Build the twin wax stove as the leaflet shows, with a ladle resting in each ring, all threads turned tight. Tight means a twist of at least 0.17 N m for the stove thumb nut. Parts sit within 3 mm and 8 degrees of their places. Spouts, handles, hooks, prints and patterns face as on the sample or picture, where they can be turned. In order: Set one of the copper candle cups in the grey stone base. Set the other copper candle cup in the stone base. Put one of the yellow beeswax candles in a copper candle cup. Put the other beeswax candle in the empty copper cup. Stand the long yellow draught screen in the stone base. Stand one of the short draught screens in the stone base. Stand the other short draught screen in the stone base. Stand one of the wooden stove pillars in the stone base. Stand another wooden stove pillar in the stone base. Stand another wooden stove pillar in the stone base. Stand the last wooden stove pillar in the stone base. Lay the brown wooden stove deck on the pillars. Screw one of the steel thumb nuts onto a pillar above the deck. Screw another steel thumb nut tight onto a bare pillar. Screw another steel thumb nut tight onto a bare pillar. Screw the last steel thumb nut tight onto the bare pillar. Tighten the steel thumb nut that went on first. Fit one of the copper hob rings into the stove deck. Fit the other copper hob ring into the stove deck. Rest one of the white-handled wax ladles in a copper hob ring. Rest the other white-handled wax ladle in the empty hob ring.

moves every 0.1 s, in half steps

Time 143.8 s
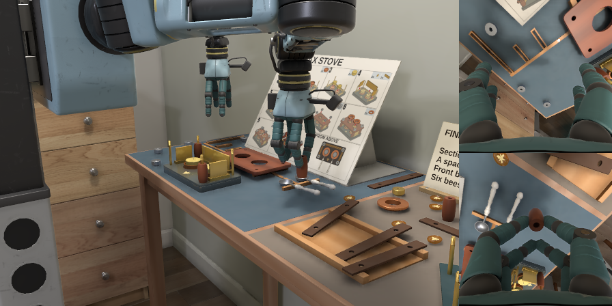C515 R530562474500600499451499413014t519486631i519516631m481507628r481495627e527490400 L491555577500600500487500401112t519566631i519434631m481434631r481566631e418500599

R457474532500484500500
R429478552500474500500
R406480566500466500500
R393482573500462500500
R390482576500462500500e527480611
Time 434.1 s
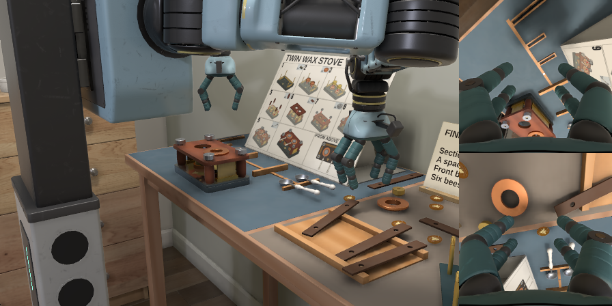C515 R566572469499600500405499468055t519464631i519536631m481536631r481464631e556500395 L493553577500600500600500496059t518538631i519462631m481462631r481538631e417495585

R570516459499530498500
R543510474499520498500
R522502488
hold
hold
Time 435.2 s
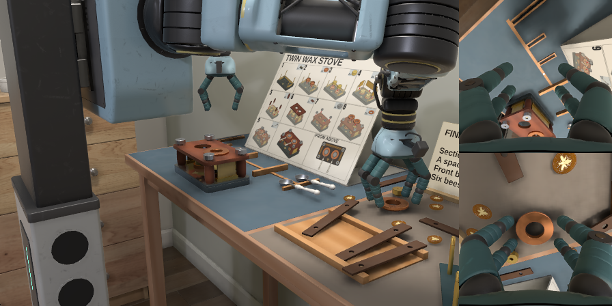C515 R576580464500600500402500482055t519464631i519536631m481536631r481464631e556501394 L493553577500600500600500496059t518538631i519462631m481462631r481538631e417495585

hold
hold
R499500498t500506500i500494500m500494500r500506500
Rt500502500i500497500m500497500r500503500
Rt500506499i500491499m500491499r500509499
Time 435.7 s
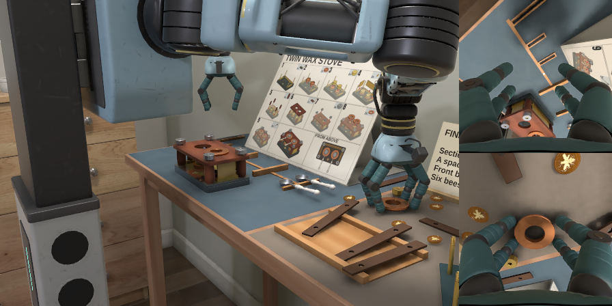C515 R576582464500600500402500482049t519468631i519533631m481533631r481467631e556502395 L493553577500600500600500496059t518538631i519462631m481462631r481538631e417495585

Rt500505500i500495500m500495500r500505500
Ri500495500m500495500r500501500
Rt500505500i500501500m500501500r500499500
Rt500503499i500495499m500494499r500507499
Rt500507498i500488497m500487497r500514497
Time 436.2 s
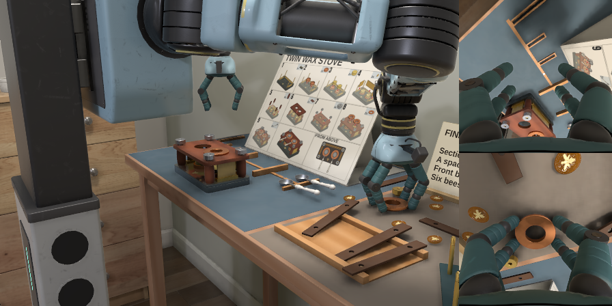C515 R576582464500600500402500482042t519472631i519530631m481531631r481468631e556502395 L493553577500600500600500496059t518538631i519462631m481462631r481538631e417495585

Rt500510498i500481496m500480496r500519496
Rt500509498r500517496
Ri500484496
Rm500484496
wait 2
R498482499
R490466503
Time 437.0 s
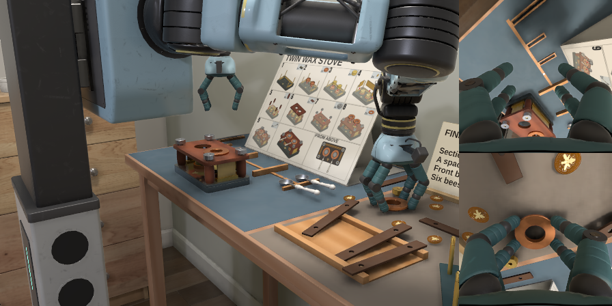C515 R576582464500600500402500482038t519473631i519527630m481529631r481470631e556502394 L493553577500600500600500496059t518538631i519462631m481462631r481538631e417495585

R464456520
R432456539
R401462557
R387468565
R381474568e516492560
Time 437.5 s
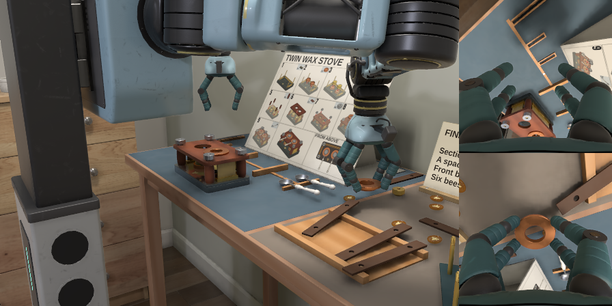C515 R563573472500600500402500482038t519473631i519527630m481529631r481470631e557500398 L493553577500600500600500496059t518538631i519462631m481462631r481538631e417495585

R381476566
R381476566
R386476563
R408482551
R433486536
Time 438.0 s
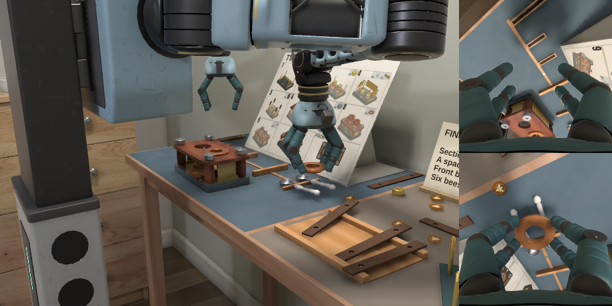C515 R539569486501600500402501482038t519473631i519527630m481529631r481470631e560499414 L493553577500600500600500496059t518538631i519462631m481462631r481538631e417495585

R461492518
hold
R494498500
hold
hold
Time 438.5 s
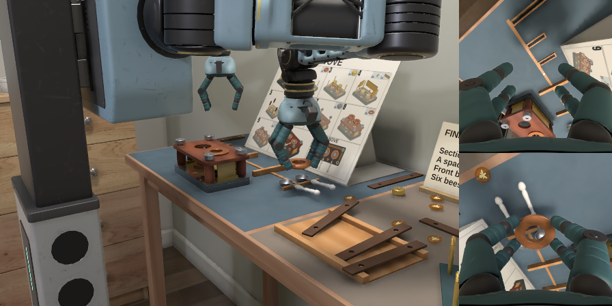C515 R535568489500600500402500482038t519473631i519527630m481529631r481470631e560500418 L493553577500600500600500496059t518538631i519462631m481462631r481538631e417496585

hold
hold
hold
R501500496
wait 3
B500500501
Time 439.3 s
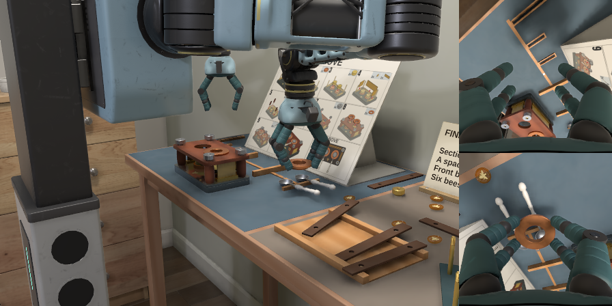C515 R535568489500600500402500482038t519473631i519527630m481529631r481470631e560500417 L493553577500600500600500496059t518538631i519462631m481462631r481538631e417496585

B501500510
R499498498 B504500528
B507499546
B509499558
B509499562
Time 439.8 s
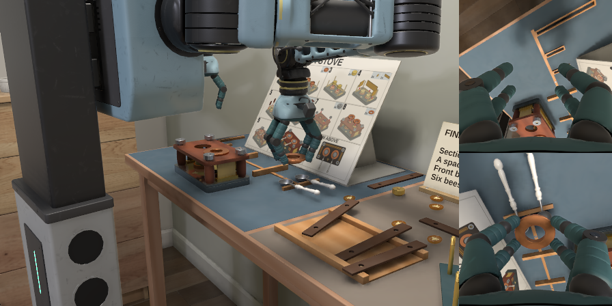C515 R533568499500600500404500471038t519473631i519527630m481529631r481470631e566500431 L481553583500600500600500507059t518538631i519462631m481462631r481538631e405496582

B508500558
B506499545
B504500526
hold
hold
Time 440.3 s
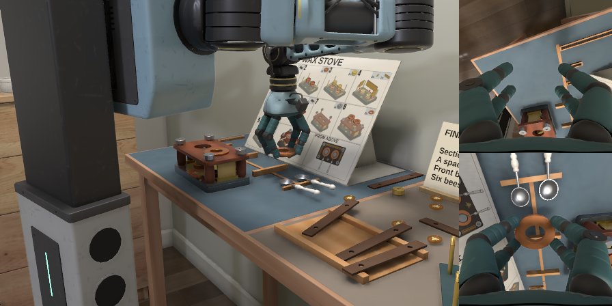C515 R529568512500600500409500459038t519473631i519527630m481529631r481470631e570500449 L467553588500600500598500520059t518538631i519462631m481462631r481538631e391495577

hold
hold
hold
R498482499
R490464501i501485496m501483495r501517496
R463450508500498500500
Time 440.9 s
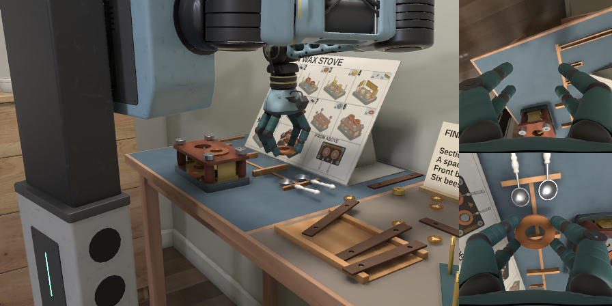C515 R529567512500600500409500459038t519473631i519527630m481529631r481470631e570499449 L467553588500600500598500520059t518538631i519462631m481462631r481538631e391496577

R428446519500496500500
R396460529500494500500
R375476537500494500500
R368490539500494500500
R363494538501494502500
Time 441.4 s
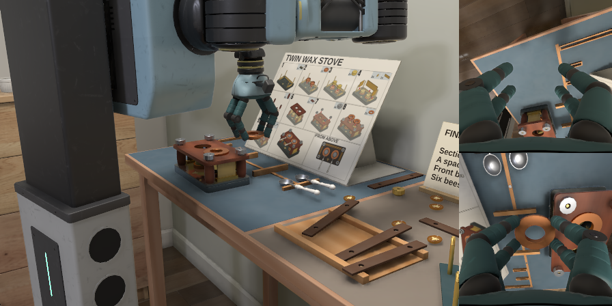C515 R509559518501600500410500456038t519473631i519527630m481529631r481470631e563497466 L467553588500600500598500520059t518538631i519462631m481462631r481538631e391496577

R365494535501492502500
R372494533
R396496527502494501500
R423498520502496501500
R457498509
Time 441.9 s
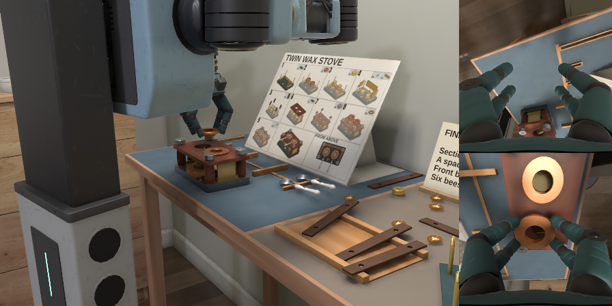C515 R486558525501600499412500452038t519473631i519527630m481529631r481470631e548498484 L467553588500600500598500520059t518538631i519462631m481462631r481538631e391495577

R482498503
R496498499
hold
hold
hold
R500516494
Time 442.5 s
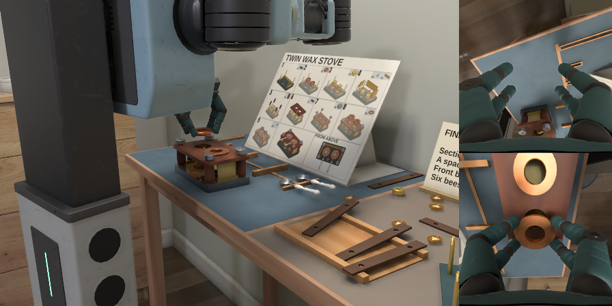C515 R482558526500600500413500451038t519473631i519527630m481529631r481470631e546498485 L467553588500600500598500520059t518538631i519462631m481462631r481538631e391495577

R502532491
R504540491
R502536493t499506498i501489497m501488497r501513497
R500524494t500502499i500496499m500496499r500504499
Rt500499500i500501500m500501500r500499500
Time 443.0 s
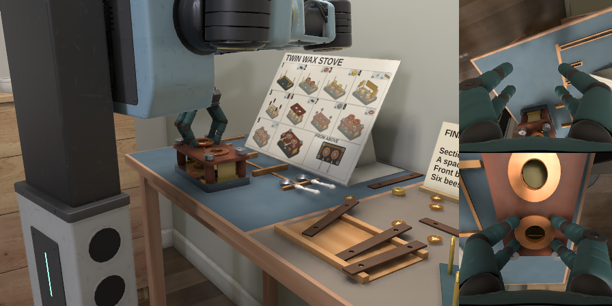C515 R482565525500600500413500451039t519472630i519528630m481529631r481470631e547501485 L467553588500600500598500520059t518538631i519462631m481462631r481538631e391495577

Rt500497500i500503500m500503500r500497500
Rt500495500i500505500m500505500r500495500
Rt500493500i500507500m500506500r500494500
Rr500496500
Rm500502500r500499500
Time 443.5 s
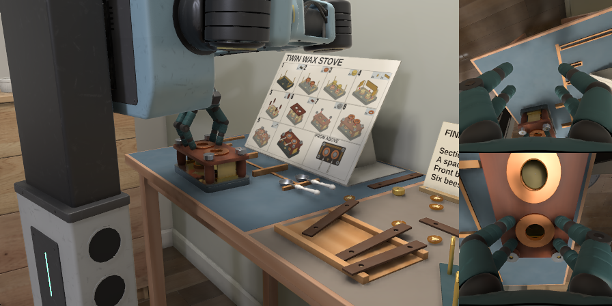C515 R482565525500600500413500451051t519466630i519533631m481534631r481464631e547501485 L467553588500600500598500520059t518538631i519462631m481462631r481538631e391495577

Rt499499500i500501500
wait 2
R501482498
R507466494
R536460478495500497500
R570464459488500493500t500506500i500494500m500494500r500506500
